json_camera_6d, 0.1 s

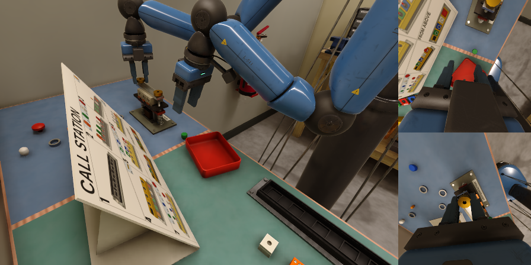R -209 -191 740, -5 80 60, 93 -18 32, 29. L -38 -78 573, -26 72 65, 63 -38 68, 50. Base. Camera 440, 5 -80 -60
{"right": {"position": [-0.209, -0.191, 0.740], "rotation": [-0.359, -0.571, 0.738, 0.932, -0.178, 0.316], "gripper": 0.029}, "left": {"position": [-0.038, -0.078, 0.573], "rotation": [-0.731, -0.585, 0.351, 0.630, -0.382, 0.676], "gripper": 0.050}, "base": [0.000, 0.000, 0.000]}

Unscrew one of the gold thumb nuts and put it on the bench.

{"right": {"position": [-0.210, -0.191, 0.741], "rotation": [-0.720, -0.442, 0.536, 0.693, -0.403, 0.598], "gripper": 0.039}, "left": {"position": [-0.038, -0.078, 0.573], "rotation": [-0.731, -0.585, 0.351, 0.630, -0.382, 0.676], "gripper": 0.050}, "base": [0.000, 0.000, 0.000]}
